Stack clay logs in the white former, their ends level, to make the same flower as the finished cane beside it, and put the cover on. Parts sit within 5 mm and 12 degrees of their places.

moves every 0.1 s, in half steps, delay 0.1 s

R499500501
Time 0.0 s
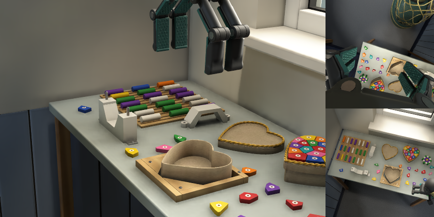C521 R513544424500600500448500585112e481462310

B500500505
B500500518
B500500535
R500500506 B500500550
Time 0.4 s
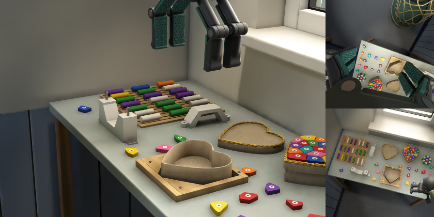C521 R512544430500600500445500583112e484463313

B500500560
R499498504 B500500566
B500500566
B500500560
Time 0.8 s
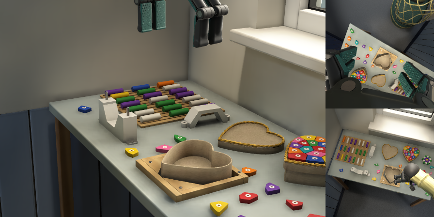C521 R507544460500600500430500572112e499462338

B500500550
B500500535
B500500518
R498500496
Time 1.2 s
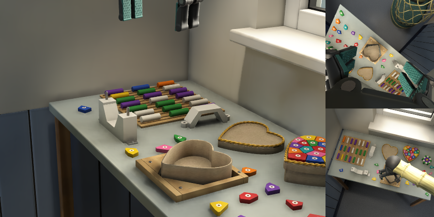C521 R499544481500600499422500562112e508462362

R500500494
hold
hold
hold
